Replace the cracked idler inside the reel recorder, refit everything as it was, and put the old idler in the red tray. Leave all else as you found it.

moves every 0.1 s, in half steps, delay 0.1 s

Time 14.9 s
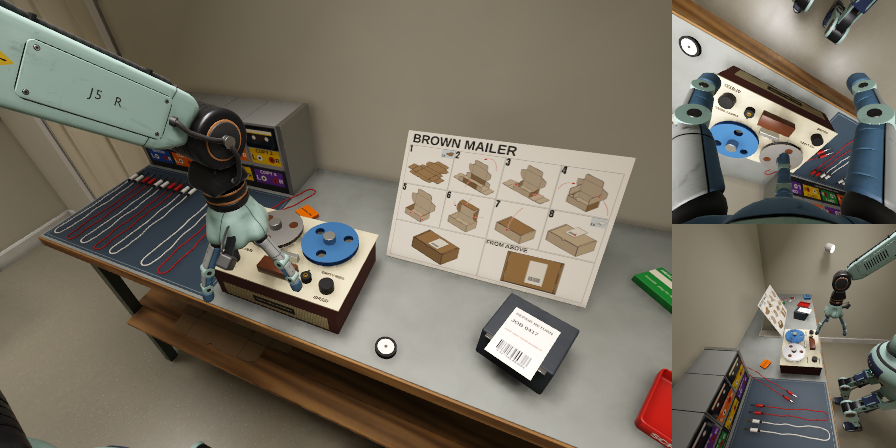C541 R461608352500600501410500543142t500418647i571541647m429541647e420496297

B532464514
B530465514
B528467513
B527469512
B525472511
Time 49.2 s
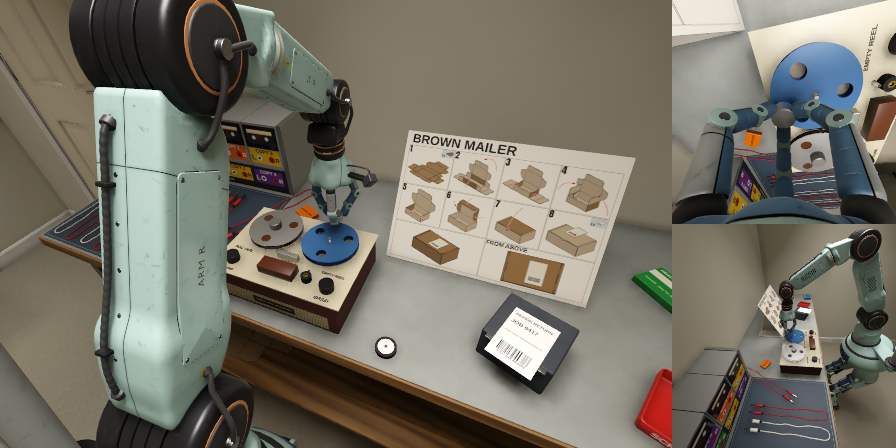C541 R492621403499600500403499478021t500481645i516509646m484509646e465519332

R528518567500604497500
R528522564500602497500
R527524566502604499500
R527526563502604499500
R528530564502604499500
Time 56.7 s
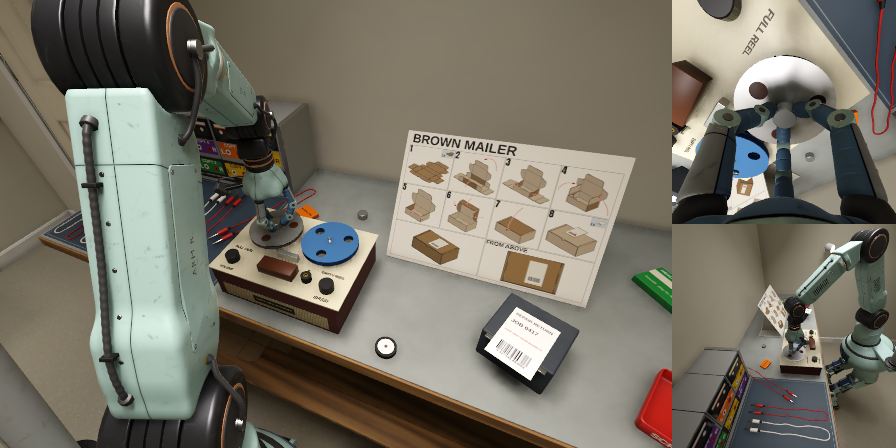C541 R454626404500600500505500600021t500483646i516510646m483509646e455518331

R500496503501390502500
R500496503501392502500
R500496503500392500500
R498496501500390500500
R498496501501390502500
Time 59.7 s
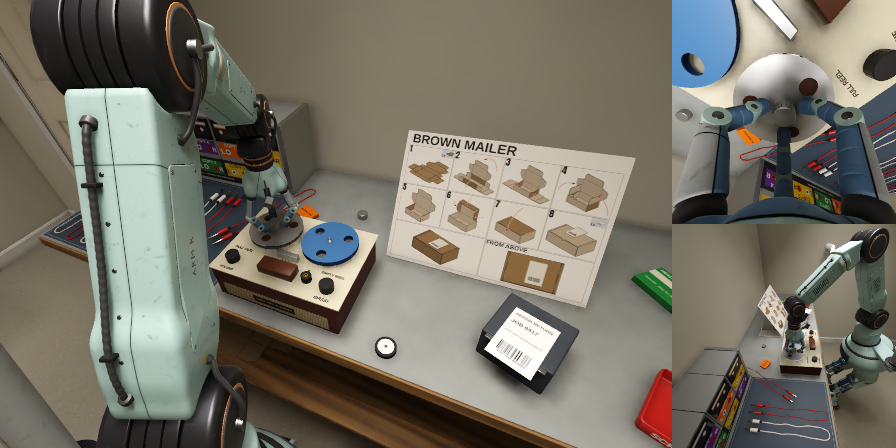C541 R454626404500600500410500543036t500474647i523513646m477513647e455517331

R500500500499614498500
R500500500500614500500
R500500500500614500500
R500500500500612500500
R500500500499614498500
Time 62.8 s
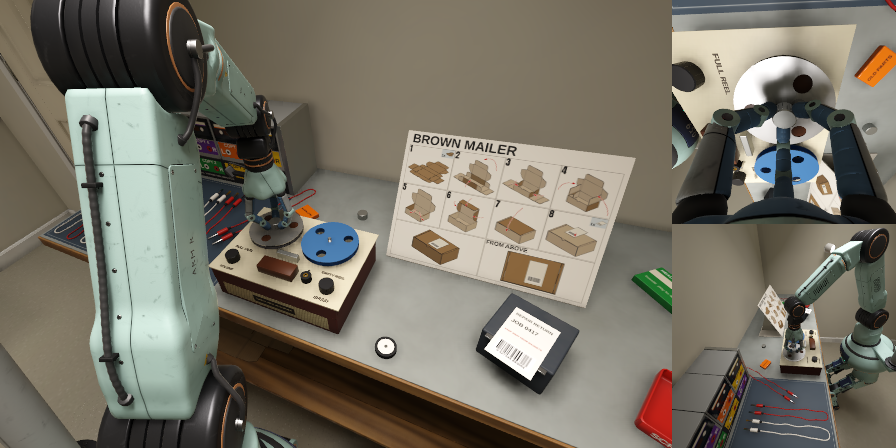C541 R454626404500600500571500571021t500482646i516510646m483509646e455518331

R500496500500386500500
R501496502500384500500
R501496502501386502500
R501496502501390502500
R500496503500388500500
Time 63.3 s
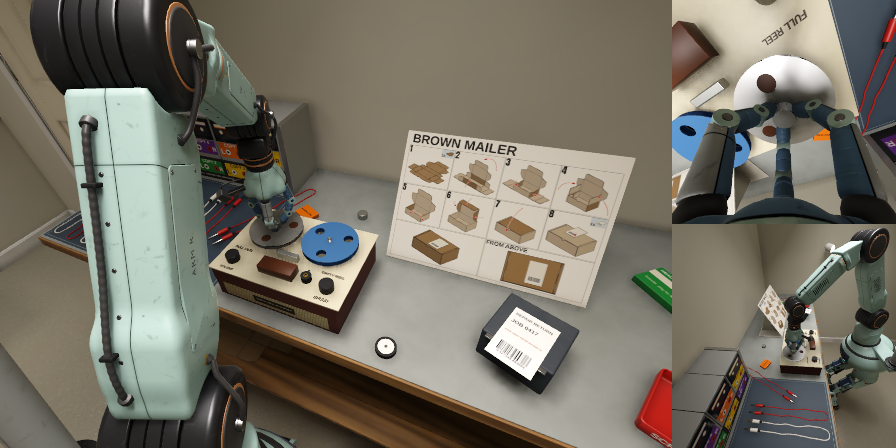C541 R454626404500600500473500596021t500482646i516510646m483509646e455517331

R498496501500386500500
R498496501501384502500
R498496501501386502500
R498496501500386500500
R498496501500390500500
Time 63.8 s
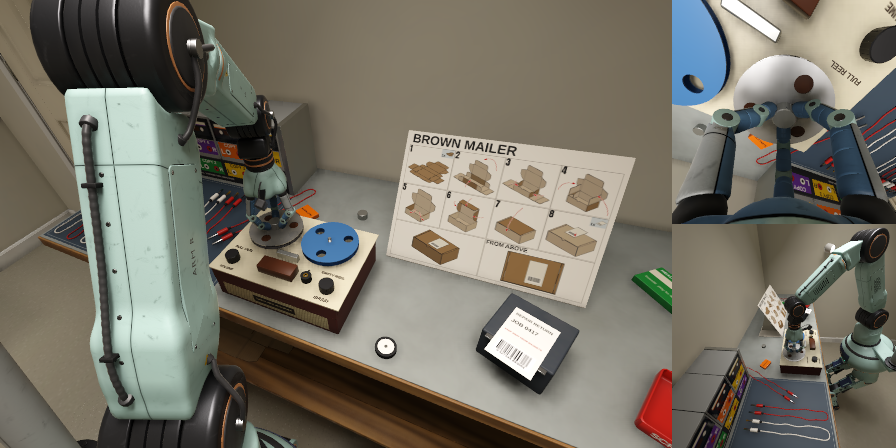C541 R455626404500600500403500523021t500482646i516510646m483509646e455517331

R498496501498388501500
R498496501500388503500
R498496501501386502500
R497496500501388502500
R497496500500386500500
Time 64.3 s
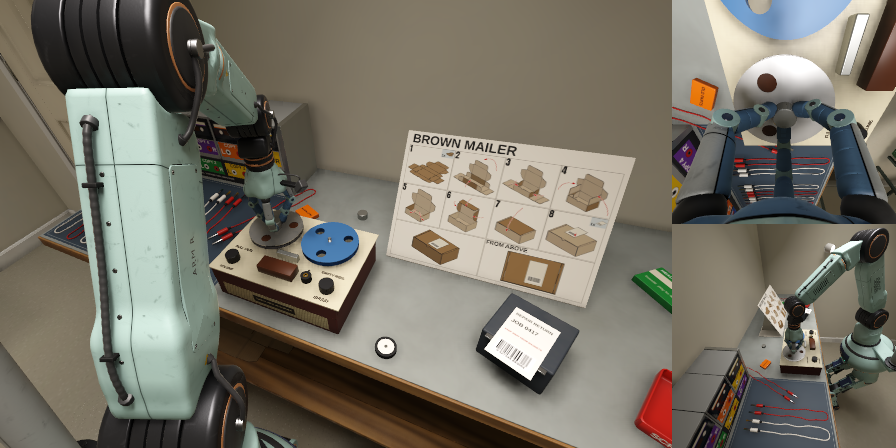C541 R455626404500600500432500426021t500482646i516510646m484509646e455517331

R499496498500394500500i476484484m525488484
R499496498500434500500
R500496500500478500500
hold
hold
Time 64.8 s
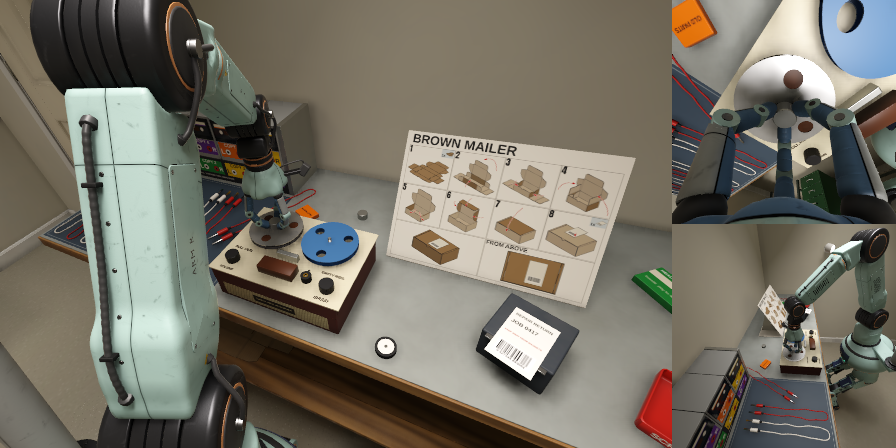C541 R454626404500600500476500403021t500482646i517509646m484510646e455517331

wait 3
R499494498i475486483m524486484
hold
hold
R500494500500502500500t500511495i487492493m513493493
R500494500500508500500t500499500i500499500m501500500
R500494500500520500500t500498500i502501500m498501500
R502494499500538500500t500496500i503502500m497502500
R502498499500568500500t500494499i504503499m495502499
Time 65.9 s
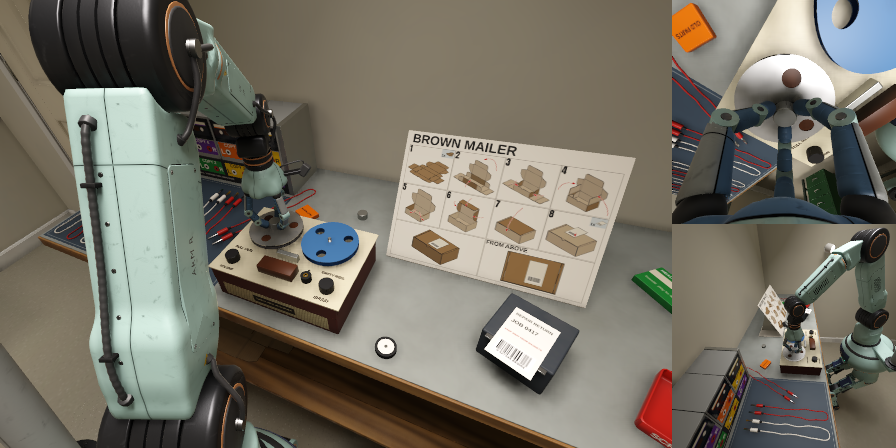C541 R454625404500600500466501406026t500480647i520510647m482511646e455517331

R499500498500596500500t500494500i503503500m494502500
R499502498500610500500t500497500i502502500m496501500
R500502500499612498500
R500500500499614498500
R500500500500614500500
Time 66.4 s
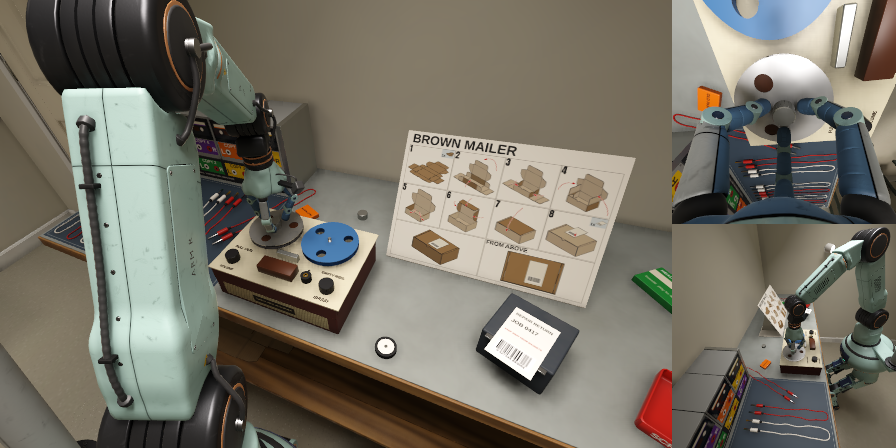C541 R454625404500600500404500471036t500474646i523513646m477513646e455517331

R500500500500614500500m501500500
R500500500500612500500
R500500500500614500500
R500500500500614500500
R500500500499612498500
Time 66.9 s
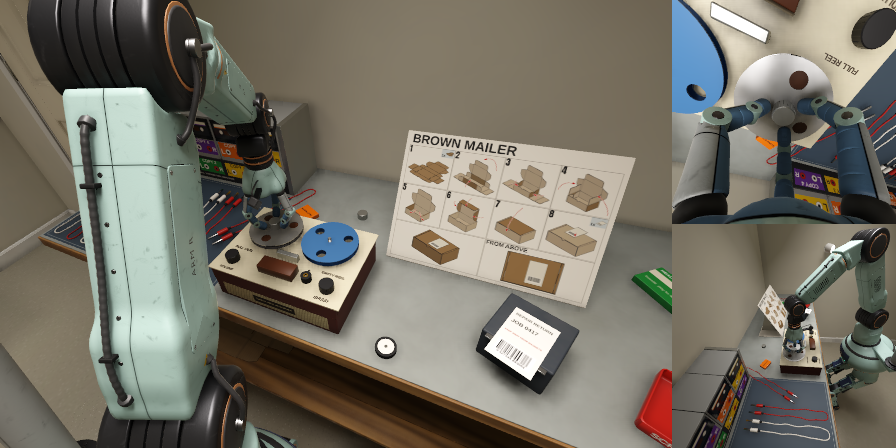C541 R454625404500600500428500569036t500474646i523513646m478513646e455517331

R500500500499614498500
R500500500500614500500
R500500500500612500500
R500500500500612500500
R500500500502612499500
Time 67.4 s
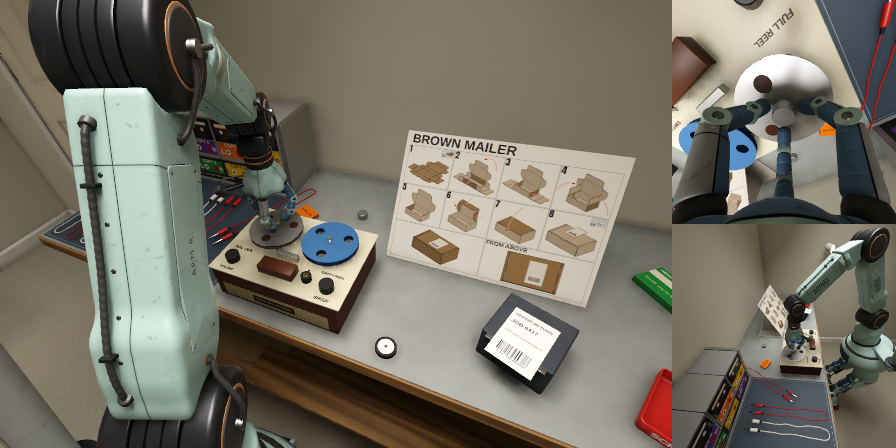C541 R454625404500600500526500597036t500474646i523513646m478513646e455517331

R500500500500614497500
R500500500499614498500
R500500500500614500500
R500500500500614500500
R500500500500612500500
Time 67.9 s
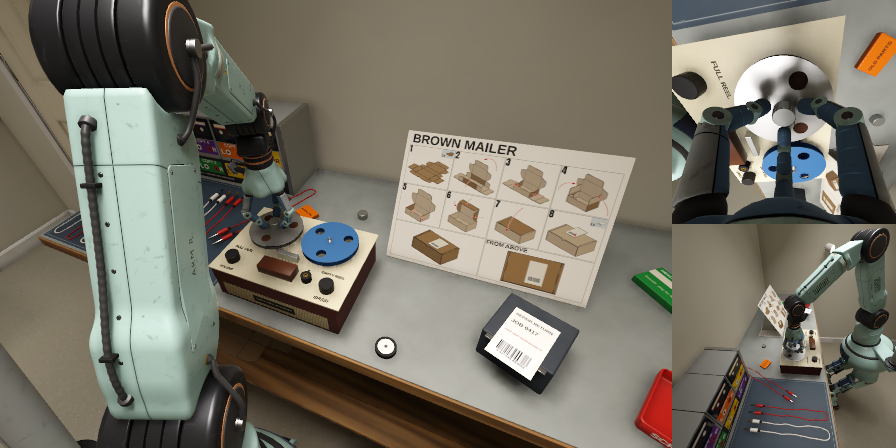C541 R454625404500600500597500524036t500474646i523513646m478513646e455517331

R500500500500604500500
R500500500502564499500
R500500500499522498500
R500500500500504500500
R500500500
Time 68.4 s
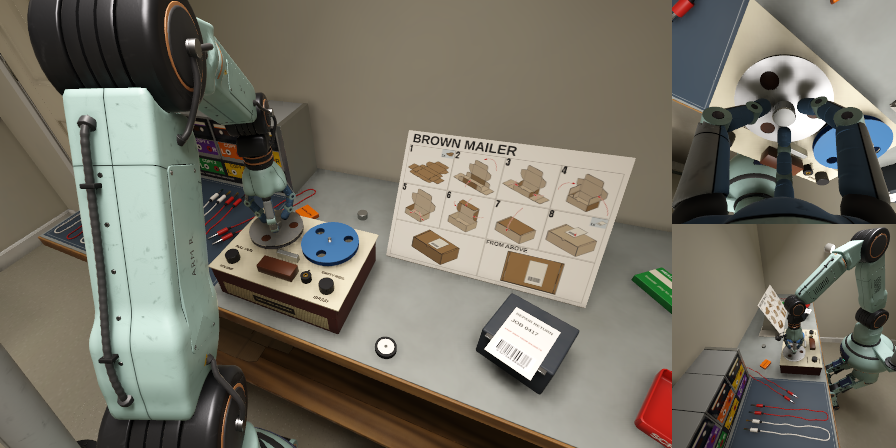C541 R454625404500600500593500464036t500474646i523513646m478513646e455517331

hold
hold
hold
R500502500
R500504500
hold
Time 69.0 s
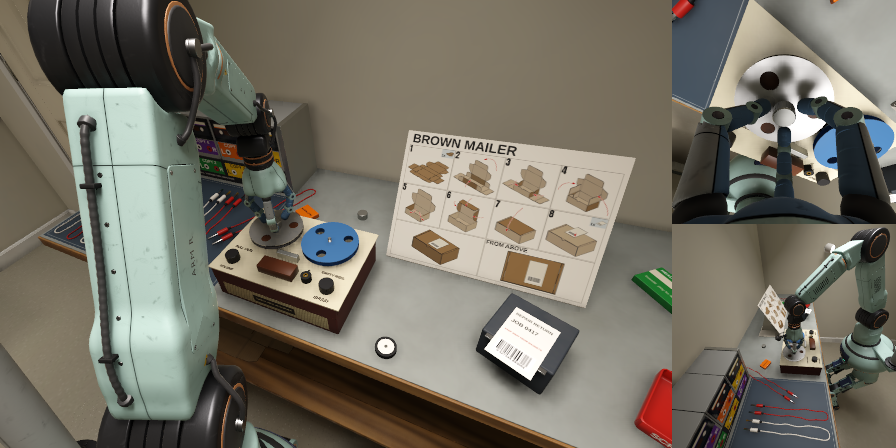C541 R454626404500600500593500464036t500474646i523513646m478513646e455517331

hold
hold
R500500500500498500500t500505500i496498500m503498500
R500500500500496500500
R500500500500494500500t500505500i496498500m503498500
R500500500500490500500t500505500i496498500m503498500
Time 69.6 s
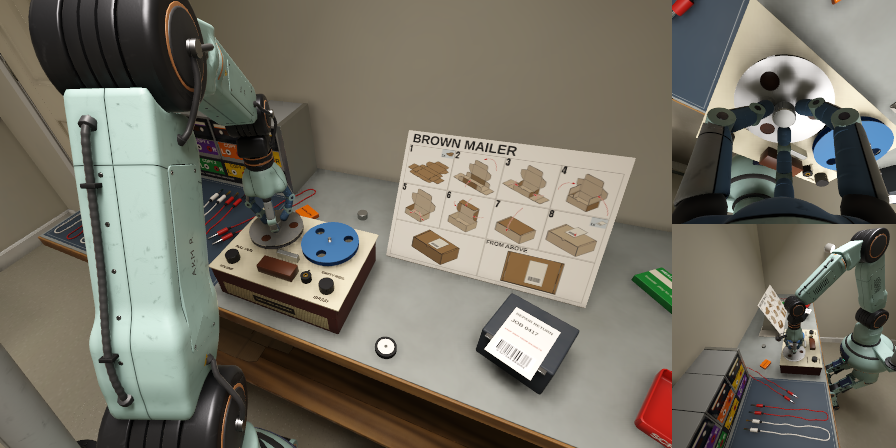C541 R454626404500600500594500467028t500479646i519511646m481511646e455517331

R500500500500480500500t500505500i496498500m503498500
R500500500500466500500t500499500i496498500m503498500
R500500500500436500500t500505498i495496498m505497498
R500500500500404500500t500513493i485490491m515492492
R500500500500390500500t500521489i477485484m524488485
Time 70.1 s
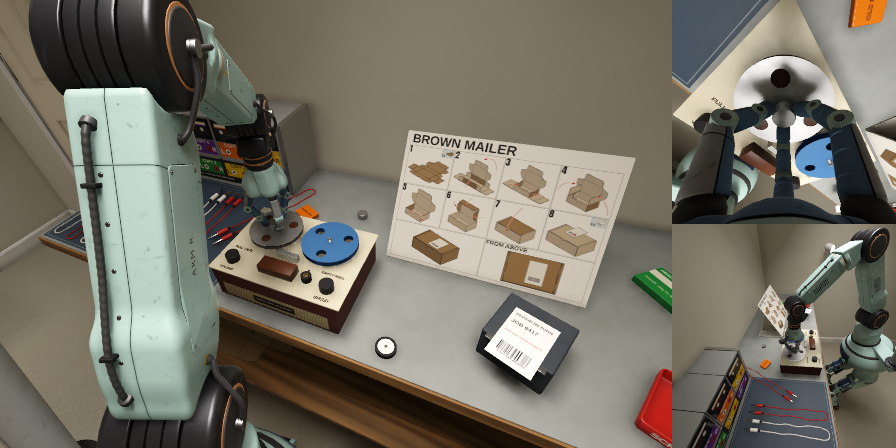C541 R454626404500600500599500515023t500481646i516511647m482509646e455517331

R500500500500388500500t500522489i476484483m526487484
R501498502498386501500t500521489
R501496502498386501500
R501496502501388502500t500520489
R501496502501388502500
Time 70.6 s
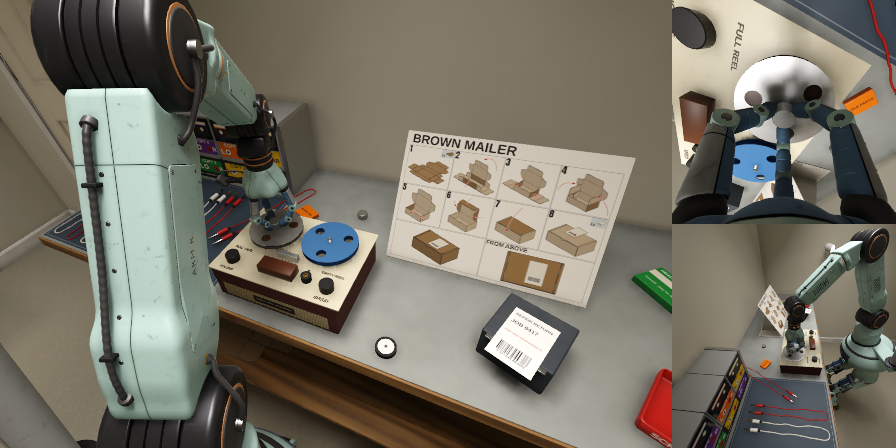C541 R454626404500600500534500594021t500482646i516510646m483509645e455517331

R501496502500388500500
R500498503500386500500
R500498503501386502500
R500496503501388502500
R500496503500388500500m524489485
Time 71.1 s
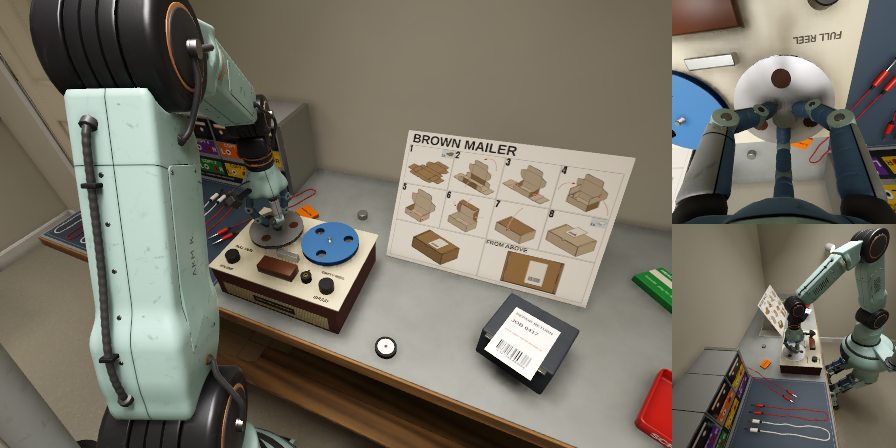C541 R454626404500600500435500576021t500482646i516509646m484509645e455517331

R498496501500388500500
R498496501501386502500
R498496501500386503500
R498496501500386500500
R498498501500386500500
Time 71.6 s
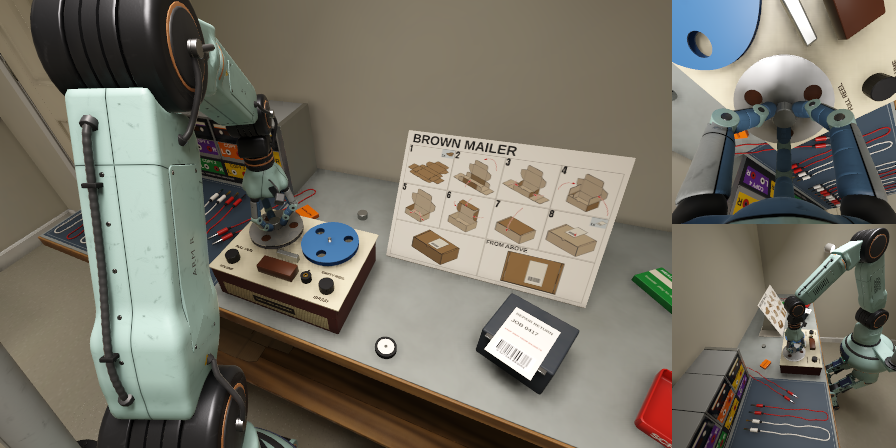C541 R455626404500600500402500481021t500482646i516509646m484509645e455517331

R498496501501386502500
R498496501500388503500
R498498501500388500500
R498498501500394500500
R499496498500434500500
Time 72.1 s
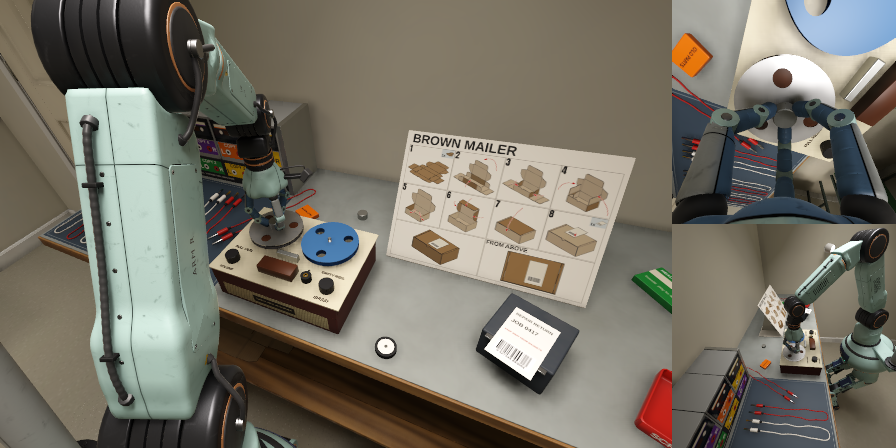C541 R454626404500600500466500406021t500482646i517510646m484510645e455517331

hold
R500498500500496500500
Ri475484483m523487485
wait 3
R499496498
R499494498
hold
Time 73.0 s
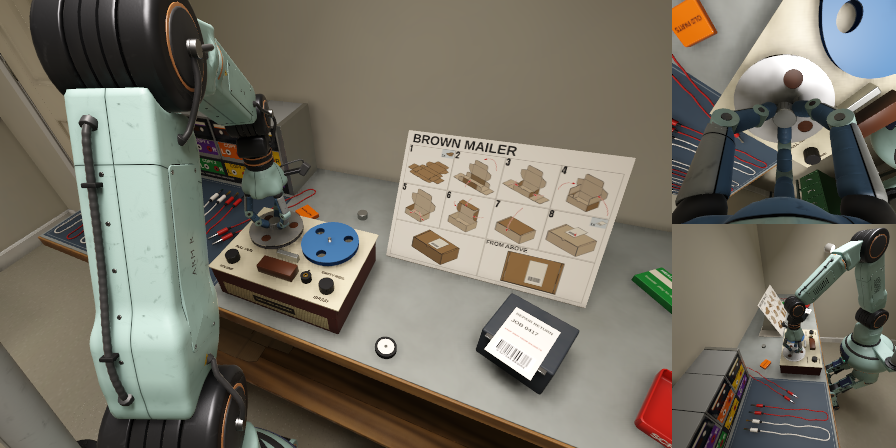C541 R454626404500600500477500403021t500482646i517509646m484510645e455517331

hold
R500496500500504500500t500510496i486492493m512493494
R500496500500510500500t500501500i499500500m501500500
R500496500500520500500t500498500i502501500m498501500
R500496500500536500500t500496500i503502500m496501500
R500498500500568500500t500496499i503502499m496501499
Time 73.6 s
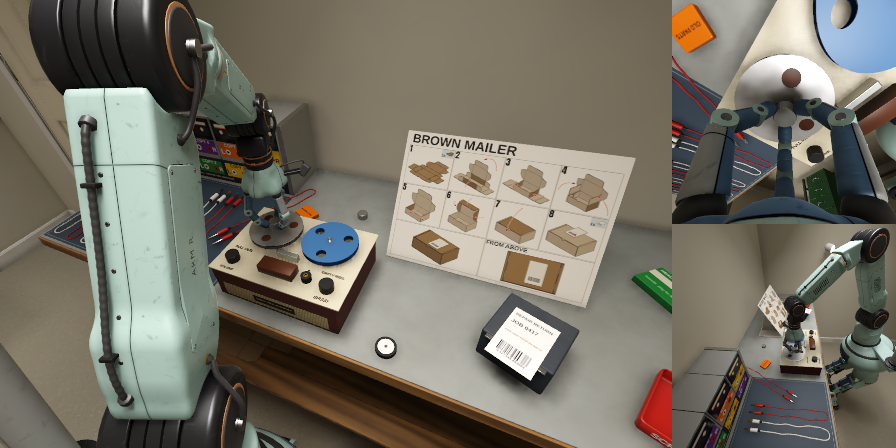C541 R454625404500600500465500406026t500480646i520510647m483512646e455517331

R499500498500598500500
R499502498500612500500t500498500m499501500
R500500500499616498500t500498500i501501500m499501501
R500500500499616498500m498501501
R500500500500616500500t500498501
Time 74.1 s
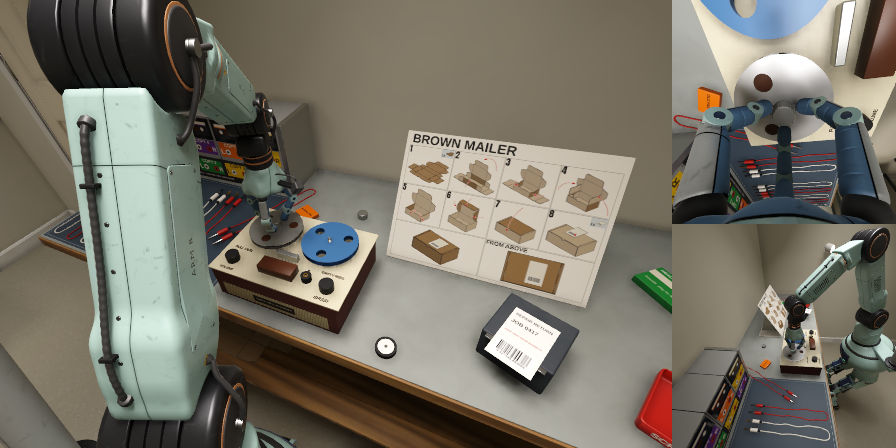C541 R454625404500600500404500473033t500476646i522512646m479513646e455517331

R502500499500614500500
R502500499499616498500
R500500500499614498500
R498500501500616500500
R500500500502616499500
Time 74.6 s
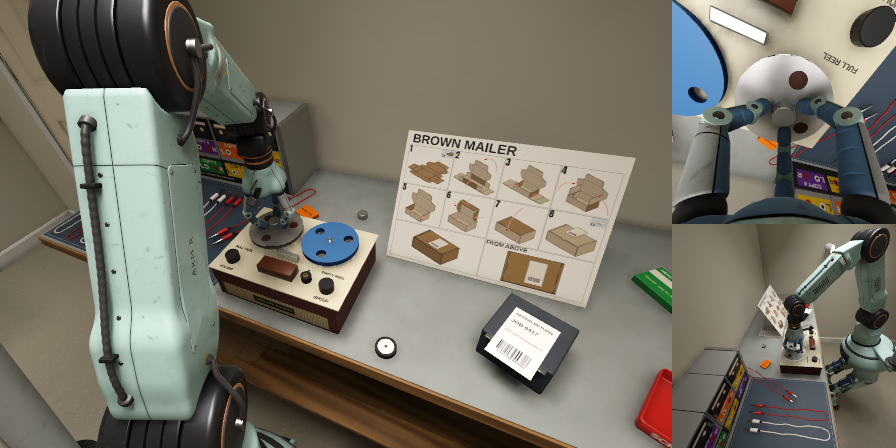C541 R454625404500600500431500572035t500474647i522512646m478513646e455517331

R500500500500616500500
R500500500500616500500
R500500500499616498500
R500500500499614498500
R500500500500614500500
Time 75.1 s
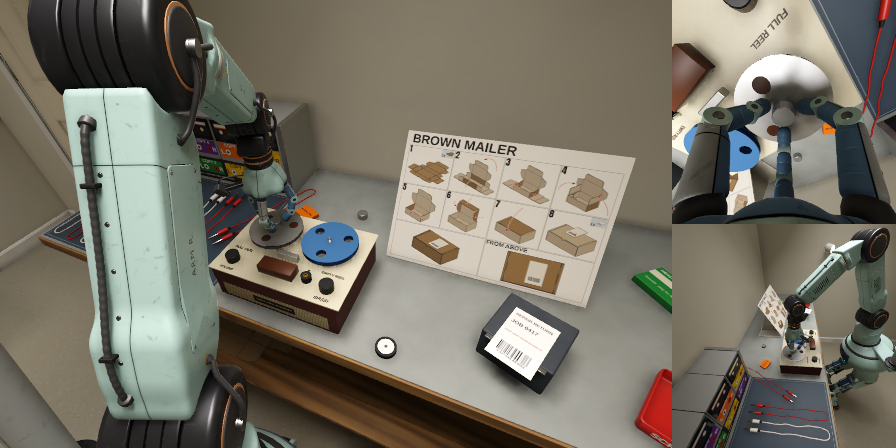C541 R454625404500600500532500595035t500474647i522512646m478513646e455517331

R500500500502614499500
R500500500502616499500
R500500500500616500500
R500500500500616500500
R500500500499616498500
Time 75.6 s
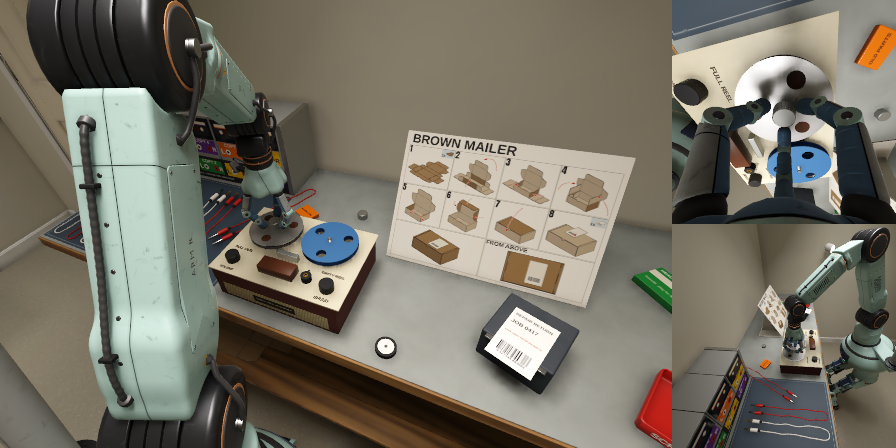C541 R454625404500600500599500517035t500474647i522512646m478513646e455517331

R500500500499614498500
R500500500500616500500
R500500500502614499500
R500500500499614498500
R500500500499608498500
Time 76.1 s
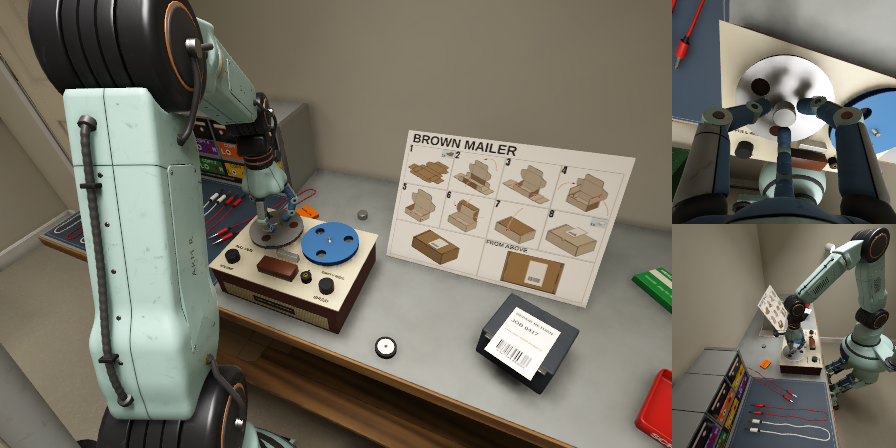C541 R454625404500600500562500421035t500474647i522512646m478513646e455517331

R500500500500568500500
R500500500500522500500
R500500500500504500500
hold
Rt500506500i496498501m503498501
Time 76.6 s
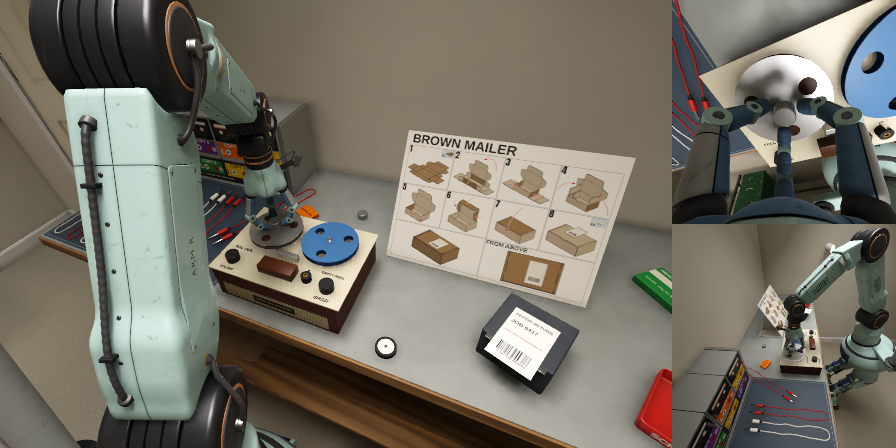C541 R454625404500600500525500403035t500474647i522512646m478513646e455517331

R500500500500498500500
R500500500500496500500t500506500i496498500m504497500
R500500500500492500500t500506500i495497500m505497500
R500500500500490500500t500506500i495497500m505497500
R500500500500482500500t500502499i498499499m501499499
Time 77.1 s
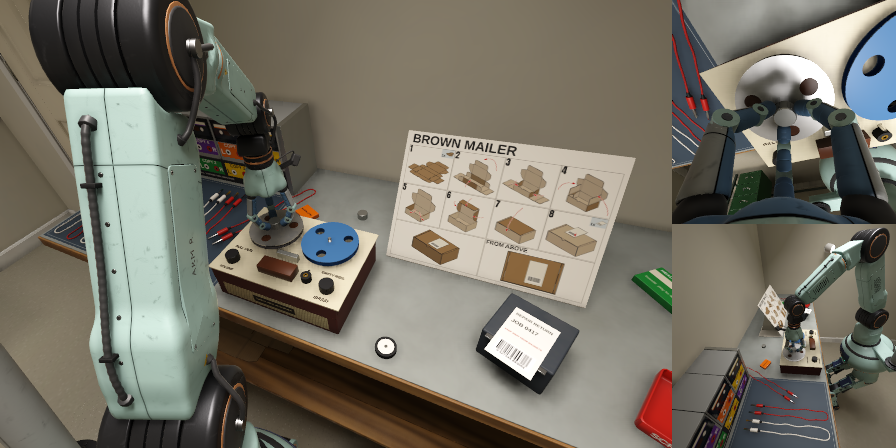C541 R454625404500600500530500405024t500481648i518510648m482510648e455517331

R500500500500466500500t500509495i488493494m511494494
R500502500500434500500t500517491i479487487m521488487
R500500500500402500500t500522487i473484481m527485482
R500498497501388502500t500521488i474484482m527486483
R502498499501384502500i475484483
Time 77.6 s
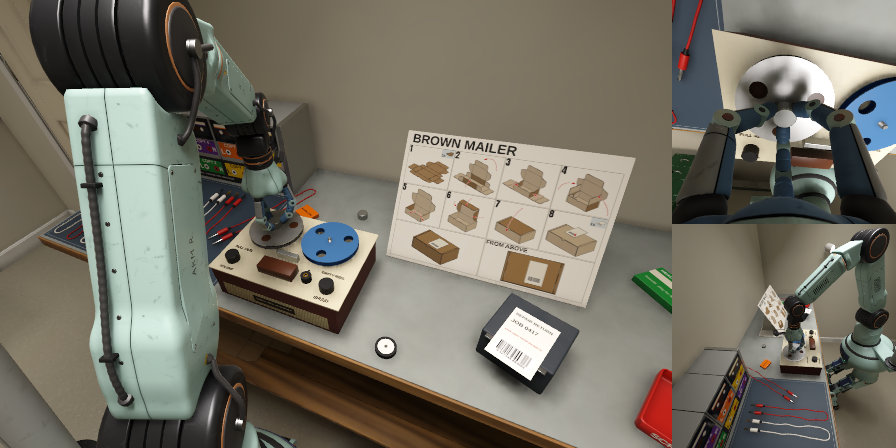C541 R454625404500600500584500445021t500483646i516510646m483509646e455517331

R502498499500384500500m527487483
R500498500500384500500
R501498502498384501500
R501498502498384501500
R501498502501384502500
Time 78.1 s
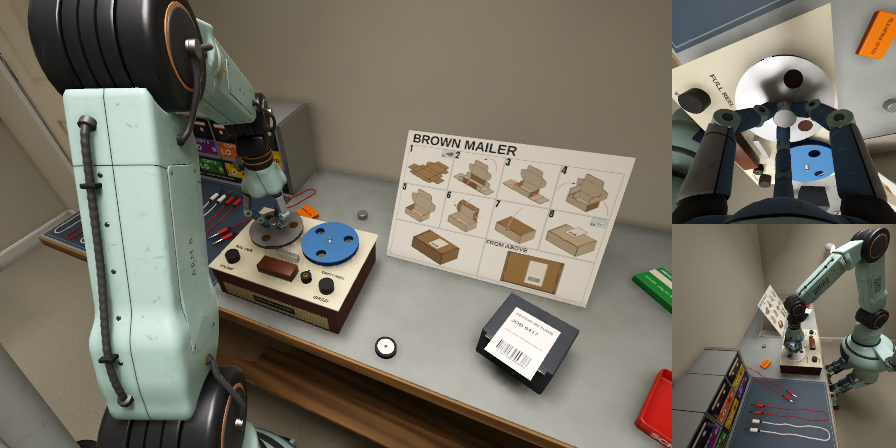C541 R454625404500600499587500549021t500483646i516510646m483509646e455517331

R501498502501386502500
R501498502501384502500
R501498502500386500500
R500498503500386500500
R500498503498384501500
